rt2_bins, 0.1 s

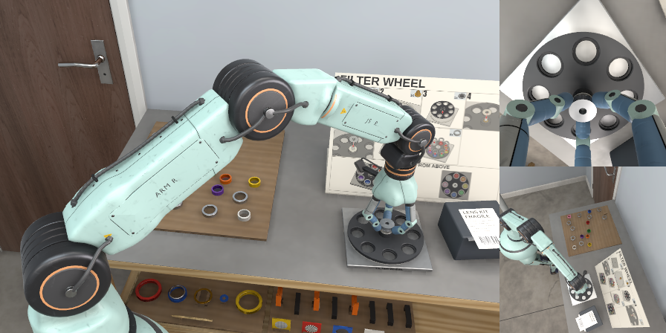R 279 -566 52, 0 0 -100, 29 -96 0, 27, tips 0 -21 146, 19 10 146, -18 11 146. Base. Camera -483 -313 829, 78 5 -63, 5 -100 -2

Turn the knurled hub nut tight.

0 128 128 128 128 128 88 233 128 128 128 128 128 128 128 128 128 128 128 128
